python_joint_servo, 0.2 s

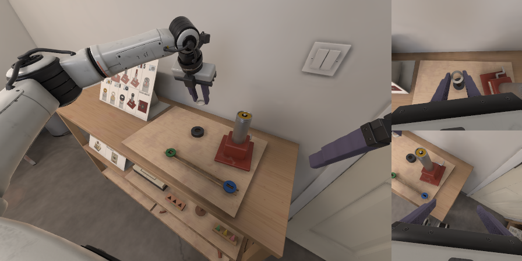R joints 101 52 -64 128 -84 104 66, 399 -189 241, 38 7 -92, 17 -98 0, 128. L joints 97 35 -83 82 -105 81 43, 645 193 174, 46 -3 -89, -7 -100 0, 38. Torso joints 344. Base. Head 21 41. Camera 149 30 461, 71 27 -65, 35 -94 0
right.servo_j([1.767, 0.913, -1.114, 2.228, -1.462, 1.817, 1.145])
right.gripper.move(0.128)
left.servo_j([1.691, 0.616, -1.452, 1.433, -1.831, 1.419, 0.754])
left.gripper.move(0.038)
torso.move(0.344)
base.move(0.000, 0.000, 0.000)
head.move(0.360, 0.713)

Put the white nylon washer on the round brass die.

right.servo_j([1.767, 0.915, -1.113, 2.228, -1.462, 1.816, 1.144])
left.servo_j([1.739, 0.539, -1.432, 1.463, -1.807, 1.491, 0.833])
left.gripper.move(0.000)
head.move(0.361, 0.713)
